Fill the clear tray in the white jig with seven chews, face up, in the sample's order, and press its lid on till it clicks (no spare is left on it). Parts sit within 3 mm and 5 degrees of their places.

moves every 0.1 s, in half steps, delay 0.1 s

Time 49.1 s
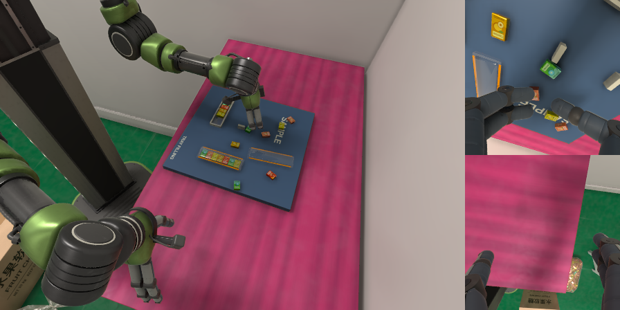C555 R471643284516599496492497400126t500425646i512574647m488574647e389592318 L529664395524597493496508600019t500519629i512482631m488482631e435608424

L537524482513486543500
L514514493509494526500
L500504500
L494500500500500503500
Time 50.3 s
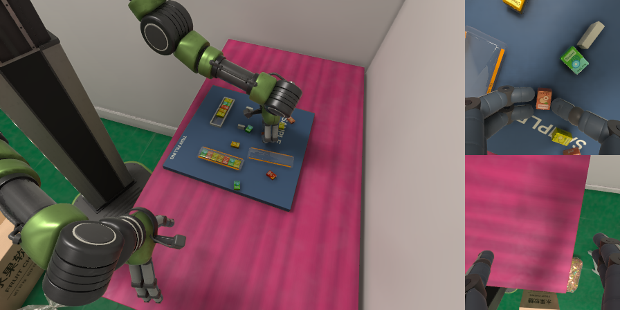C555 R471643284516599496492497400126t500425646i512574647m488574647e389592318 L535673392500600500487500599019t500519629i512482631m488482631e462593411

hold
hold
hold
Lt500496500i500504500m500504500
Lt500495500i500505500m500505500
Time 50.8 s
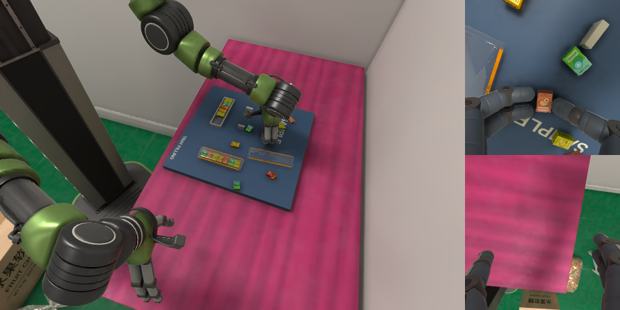C555 R471643284516599496492497400126t500425646i512574647m488574647e389592318 L536674392500600500487500599019t500519629i512482631m488482631e463593411

Lt500495500i500505500m500505500
Lt500500499i500502500m500502500
Lt500499499i500501499m500501499
Lt500497498i500502498m500501498
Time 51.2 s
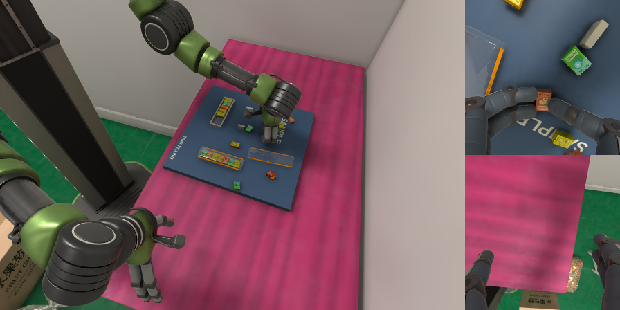C555 R471643284516599496492497400126t500425646i512574647m488574647e389592318 L536674392500600500487500599011t500515629i512486631m488487631e463593411

Li500501499m500501499
Li500502499
Lm500502500
Lt500498499
Lt500497499i500503499m500503499
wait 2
L496492502
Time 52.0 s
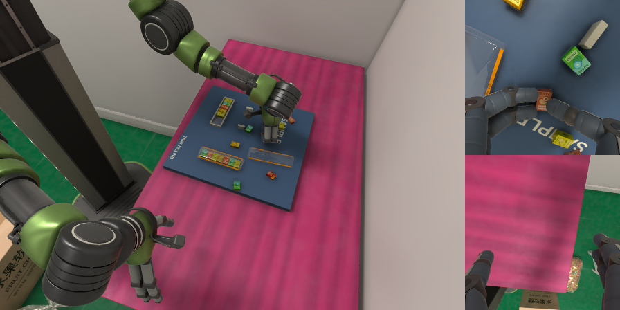C555 R471643284516599496492497400126t500425646i512574647m488574647e389592318 L536674392500600500487500599008t500513628i512487630m488487630e463593411

L495482503498502499500
L483466507496506489500
L471448512493508475500
L450442518490512465500
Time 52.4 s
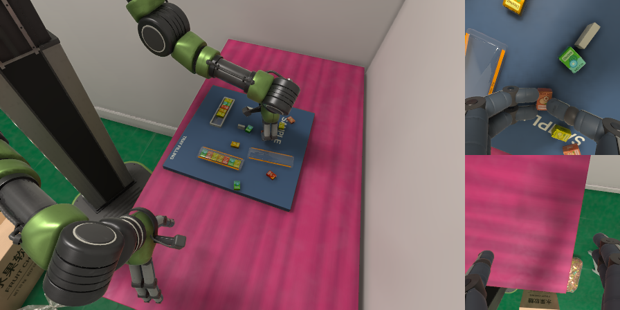C555 R471643284516599496492497400126t500425646i512574647m488574647e389592318 L535670392503600499489502599008t500513628i512487630m488487630e460595412

L428448528487520454500
L406460538488528447500
L387474545495534456500
L377484550505538476500
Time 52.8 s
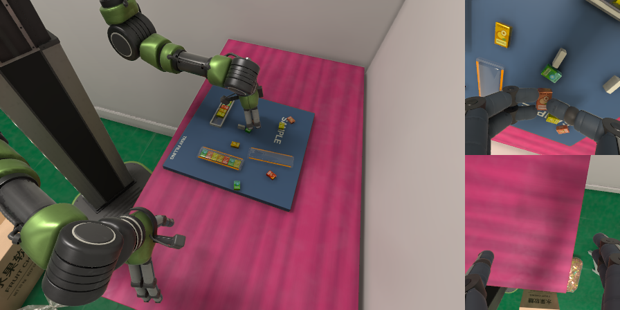C555 R471643284516599496492497400126t500425646i512574647m488574647e389592318 L523662397529595490503509600008t500513628i512487630m488487630e434608424

L376500549515540507500
L383516549524540537500
L406528538526534552500
L435536526524524552500
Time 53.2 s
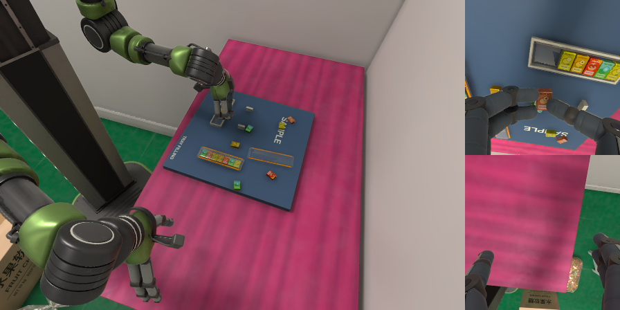C555 R470642284517599496492497400126t500425646i512574647m488574647e389592318 L502663405521597492526502597008t500513628i512487630m488487630e412611436

L464532514515514537500t500496498i500503499m500503499
L483518507
hold
hold
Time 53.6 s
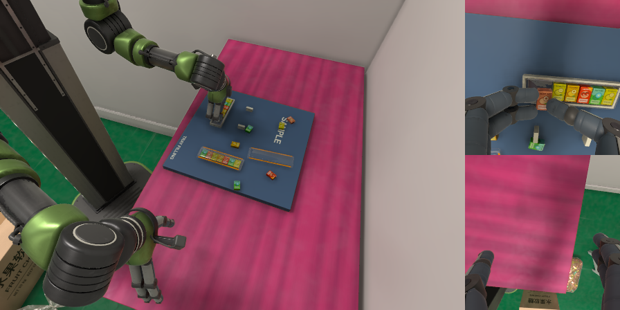C555 R471643284516599496492497400126t500425646i512574647m488574647e389592318 L495668407500600500534500594008t500513628i512487630m488487630e414611435

hold
L497506503
L499514502
L499518502
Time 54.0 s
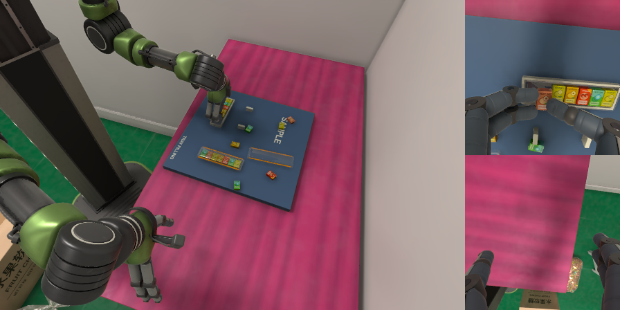C555 R470643284516599496492497400126t500425646i512574647m488574647e389592318 L495668408500600500534500594008t500513628i512487630m488487630e414611435

L499516502
L499512504
L499506507500500500500
L499502507
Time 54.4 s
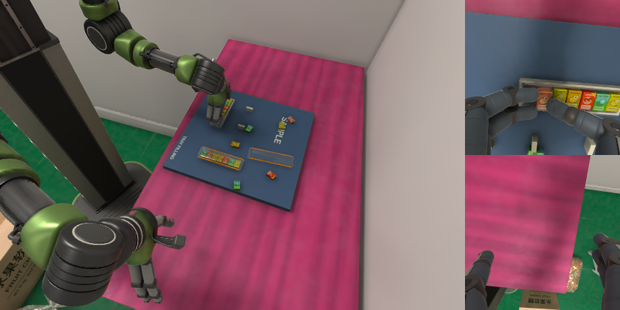C555 R471643284516599496492497400126t500425646i512574647m488574647e389592318 L495671408500600500534500594008t500513628i512487630m488487630e414611435

hold
Lt500499500i500501500m500501500
Lt500501500i500499500m500499500
Lt500502500i500498500m500498500
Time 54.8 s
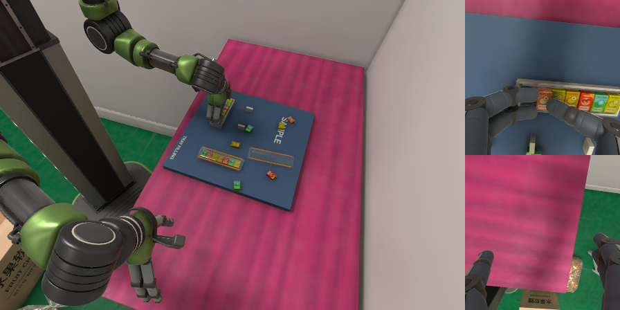C555 R471643284516599496492497400126t500425646i512574647m488574647e389592318 L495671409500600500534500594008t500513628i512487630m488487630e414611435

hold
Lt500502500i500498500m500498500
Lt500502501
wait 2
L499490502
L498480499498498499500t500503500i500497500m500497500
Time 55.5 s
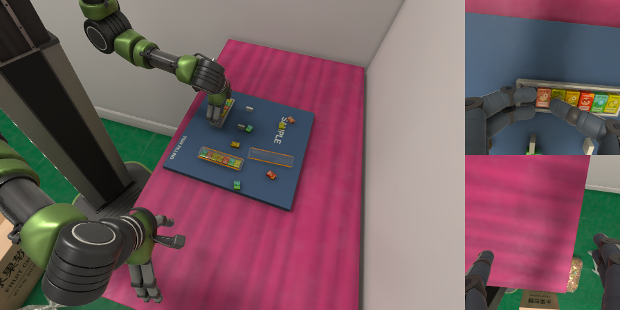C555 R471643284516599496492497400126t500425646i512574647m488574647e389592318 L495671409500600500534500594014t500516629i512485630m488485630e414611435

L502460483495484490500
L504448459489464480500i500498500m500498500
L510450427475438468500
L516462400462416462500
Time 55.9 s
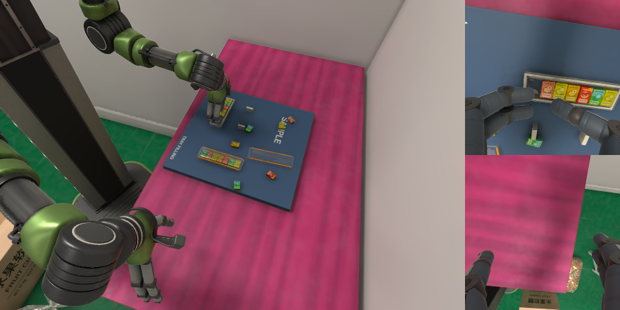C555 R471643284516599496492497400126t500425646i512574647m488574647e389592318 L496666406505600498526501597019t500519629i512482630m488482630e414611435

L521478381448404465500
L525488373439398476500
L527496368434396493500
L529498363437394512500
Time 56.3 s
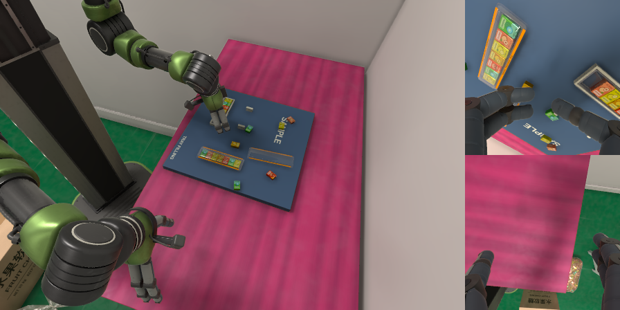C555 R471643284516599496492497400126t500425646i512574647m488574647e389592318 L500661386532593482476527593019t500519629i512482630m488482631e417611432

L531500360447392531500
L533502362461394548500
L532508372481402558500
L530514383499412562500
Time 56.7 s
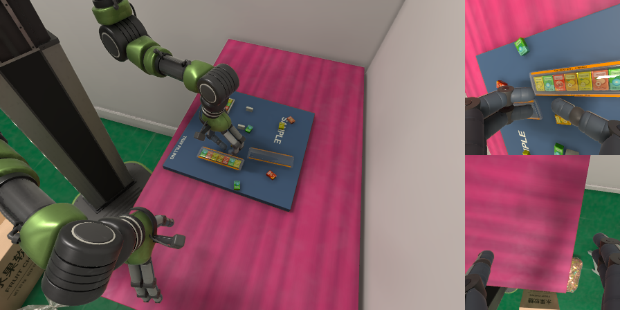C555 R471643284516599496492497400126t500425646i512574647m488574647e389592318 L506661362536590475424544548019t500519629i512482630m488482631e431608421

L523520406514430557500
L515524434520448547500
L508526460522466535500
L503516481516482522500
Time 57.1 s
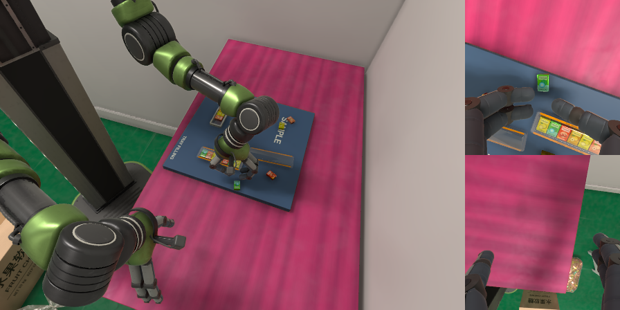C555 R471643283516599496492497400126t500425646i512574647m488574647e389592318 L511665345512599491401513508019t500519629i512482630m488482631e454595402

L500506494506492511500
hold
hold
hold
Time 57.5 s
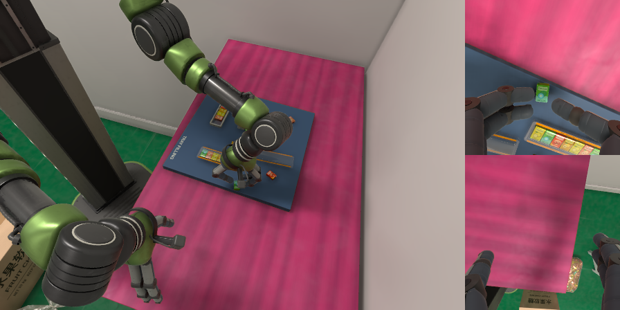C555 R471643284516599496492497400126t500425646i512574647m488574647e389592318 L511668342502600498400502500019t500519629i512482630m488482631e462587396

L499512502500500500500
L502524501502500501500
L502528501
L500522503502500501500
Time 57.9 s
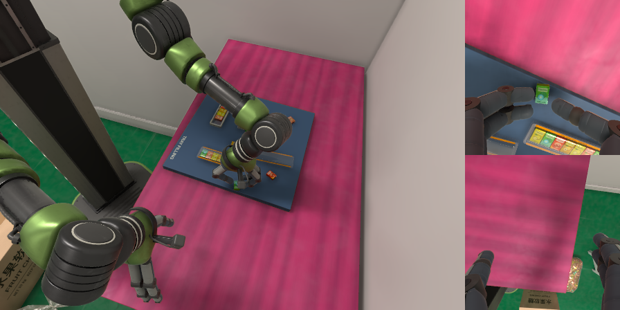C555 R471643284516599496492497400126t500425646i512574647m488574647e389592318 L511670343502600498400502500019t500519629i512482630m488482631e463586395

L497514503
L497508503
hold
hold
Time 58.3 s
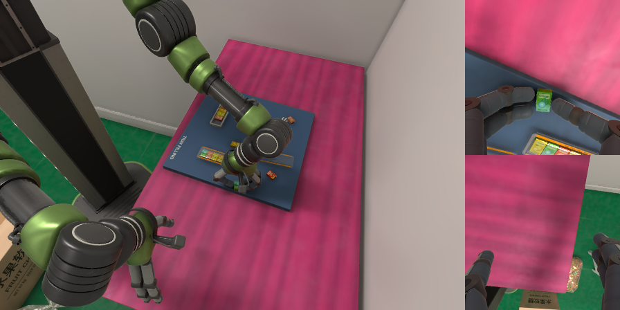C555 R471643284516599496492497400126t500425646i512574647m488574647e389592318 L512674343501600499400501500019t500519629i512482630m488482631e466582393

hold
Lt500496500i500504500m500504500
Lt500495500i500505500m500505500
Li500505500m500505500
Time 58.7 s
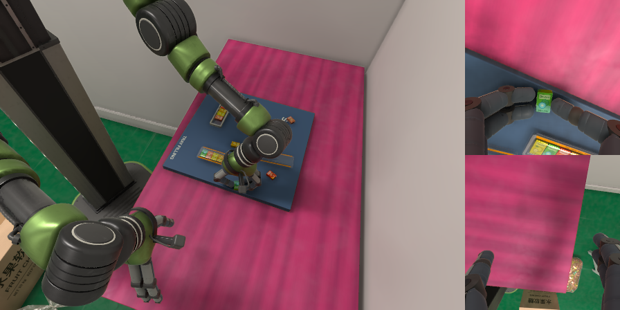C555 R471643284516599496492497400126t500425646i512574647m488574647e389592318 L512674343501600499400501500016t500517629i512484630m488484631e467581392

Lt500500501i500505500m500505500
Lt500499499i500501499m500501499
Lt500497498m500501499
Lm500500499
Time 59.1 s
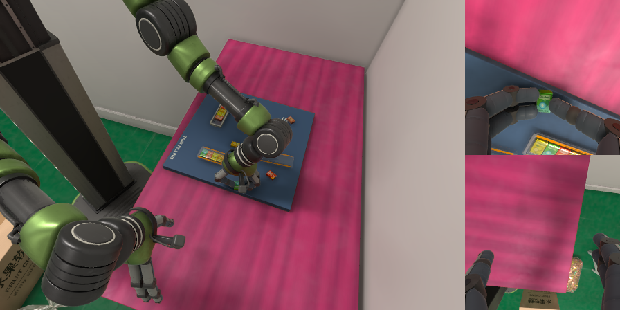C555 R470643284516599496492497400126t500425646i512574647m488574647e389592318 L512674343501600499400501500010t500515629i512487630m488487630e467581392

Lt500496499i500502500m500501500
Lm500502499
hold
Li500503499m500503499
Lt500497499i500503498
L496498505i500504498m500504499
L497492503
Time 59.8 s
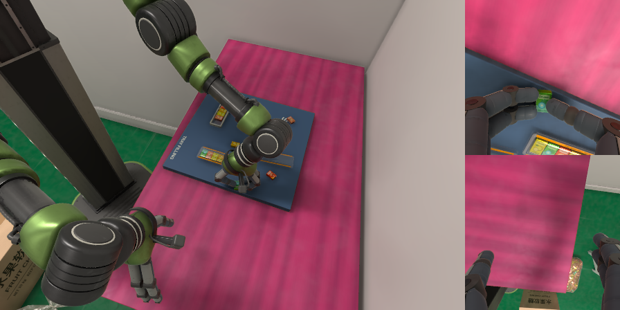C555 R471643284516599496492497400126t500425646i512574647m488574647e389592318 L512673342501600499400501500008t500513628i512487631m488487630e467581392

L496484505
L494472513495494496500
L490462523491488489500t500495497i500504498m500504498
L484456534488484487500
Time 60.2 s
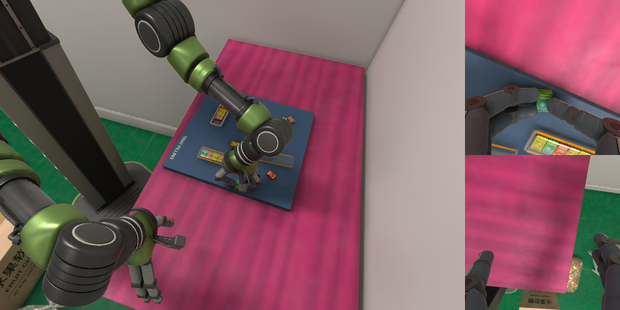C555 R471643283516599496492497400126t500425646i512574647m488574647e389592318 L512671343502600498400502499008t500513629i512488630m488488630e464584394

L483454538485482487500
L480460557479472482500
L474470578471458478500
L469476600466448476500
